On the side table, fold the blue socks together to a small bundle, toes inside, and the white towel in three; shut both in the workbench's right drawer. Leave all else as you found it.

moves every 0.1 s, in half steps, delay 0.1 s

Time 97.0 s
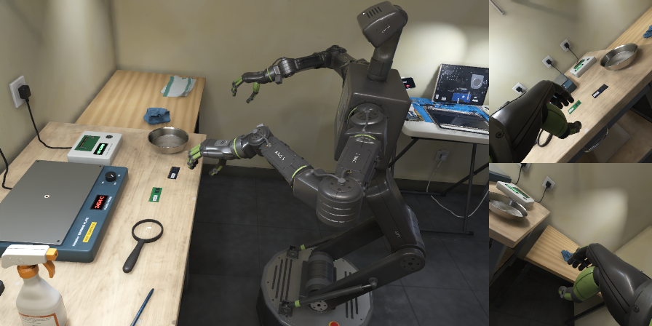C534 R514662612463593504408463509050t515514624i521579625m504579626r488580622l472582609e617626653 L487662474464593510589537475042t515482625i521425625m504424625r487424622l472422609e567622395

B468526507
B473521505
B480516504
B487511503
B494505501
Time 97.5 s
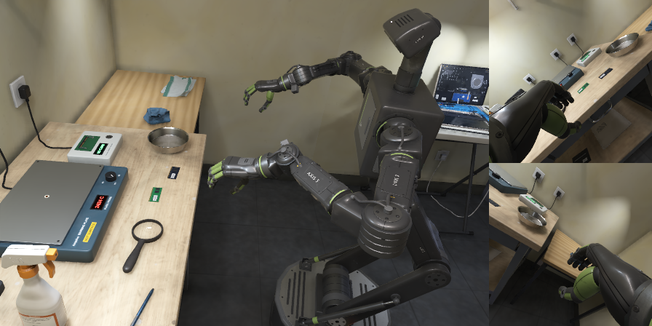C534 R525662595462593503408462507050t515514624i521579625m504579626r488580622l472582609e625626640 L501662457464593510590538477042t515482625i521425625m504424625r487424622l472422609e580622381

hold
hold
hold
R501498499
hold
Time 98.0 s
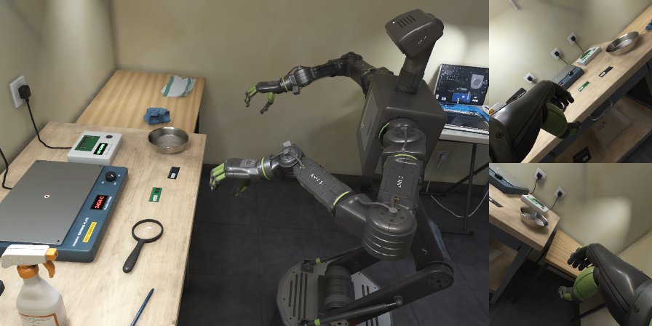C534 R525663595463593503408463508050t515514624i521579625m504579626r488580622l472582609e625626640 L501662457464593509590537476042t515482625i521425625m504424625r487424622l472422609e581622381

hold
hold
hold
L501502501500500503500
L500524506502498514500
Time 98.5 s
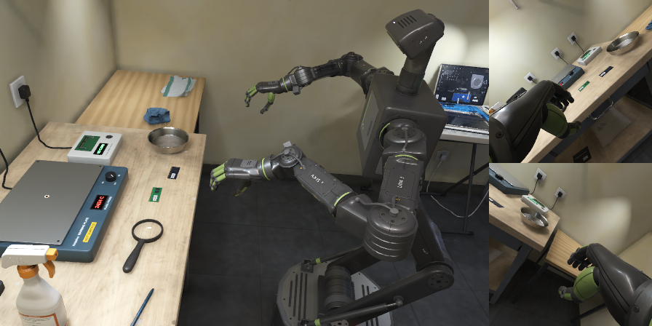C534 R525663595463593503408463507050t515514624i521579625m504579626r488580622l472582609e626626640 L501663457463592509589538477042t515482625i521425625m504424625r487424622l472422609e581622381

L501548513506496527500
L501558518507494534500
L501558518507494534500
L498558518507496534500
L498560518509496536500
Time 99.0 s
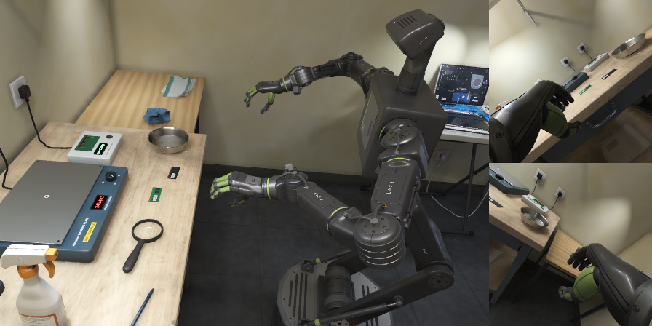C534 R525662595463593503408463507050t515514624i521579625m504579626r488580622l472582609e626626640 L500677461439578512576562483042t515482625i521425625m504424625r487424622l472422609e578634384

L498558518507496537500
L498558518506494536500e480570537
L498560518507494534500e480570543
L498560518509496536500e484572548
L498562518507496537500
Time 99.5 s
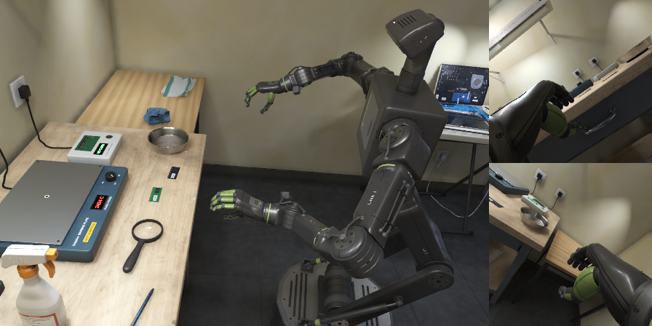C534 R525663595463593503408463507050t515514624i521579625m504579626r488580622l472582609e626626640 L498693466417554513553584491042t515482625i521425625m504424625r487424622l472422609e574652394

L492562521506496536500
L472562520505496528500
L448566521505496523500
L427558516502496514500
L416548512500498506500
